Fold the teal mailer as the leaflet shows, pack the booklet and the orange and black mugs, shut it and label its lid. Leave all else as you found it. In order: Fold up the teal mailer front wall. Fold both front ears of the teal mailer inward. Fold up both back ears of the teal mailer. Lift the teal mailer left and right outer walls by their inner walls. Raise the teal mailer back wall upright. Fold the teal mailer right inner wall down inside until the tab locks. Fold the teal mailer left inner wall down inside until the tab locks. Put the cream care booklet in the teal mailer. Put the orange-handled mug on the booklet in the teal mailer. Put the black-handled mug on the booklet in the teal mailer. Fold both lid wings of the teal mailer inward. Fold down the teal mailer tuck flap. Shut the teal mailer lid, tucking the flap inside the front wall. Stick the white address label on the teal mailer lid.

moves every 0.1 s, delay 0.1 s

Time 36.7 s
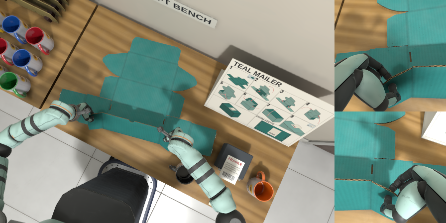C584 R496754249442579481560557556000t514530590i516542591m506538552e546692182 L418753269541580456525444421000t515470589i516458591m505462553e341720237

R500498490516492502500 L495498492514508491500
R500498490516492501500 L495498492514508491500
R501498490516492500500 L495498492514508492500
R501499491516492500500 L494499492514509493500
R501499491516492500500 L494499492515509493500
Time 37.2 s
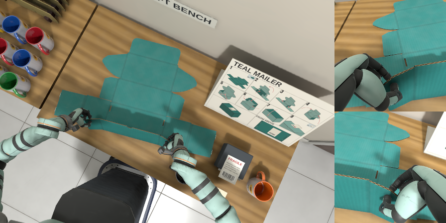C584 R496753244443582497549537579000t516530590i516542591m506538552e551695167 L416753265549582471503465407000t517470591i516458591m505462553e331728224

R501499491515492499500 L495499492515509493500e487511471
R501500491515491498500t502514493i503488492 L495500492514509494500e488509472
R501501491515491498500 L495501493514510495500e487505476
R501501492514490497500 L495501495513511498500
R501502494512490495500 L495501498511511501500
